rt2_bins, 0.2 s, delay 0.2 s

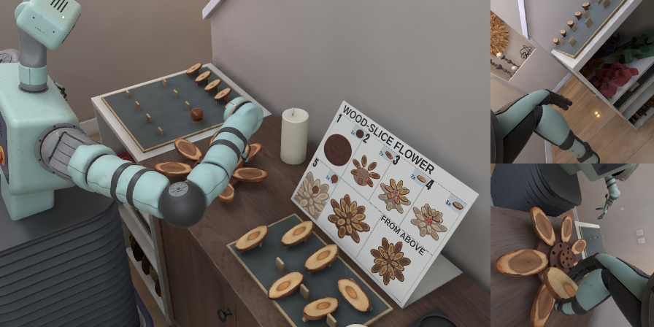R 486 -271 940, 38 -2 -92, -31 94 -15, 38, tips 12 11 105, 19 62 105, 3 62 105. L 179 491 809, 0 0 -100, -100 0 0, 81, tips 13 10 103, 18 -89 104, 3 -90 105. Base. Camera -80 -1259 1816, 40 67 -62, 85 -52 -1

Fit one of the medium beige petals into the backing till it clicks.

0 137 163 128 126 122 136 180 128 128 128 128 128 128 128 128 128 128 128 128 128 128 128 0 128 128 128 128 128 128 128 128 128 128 128 128
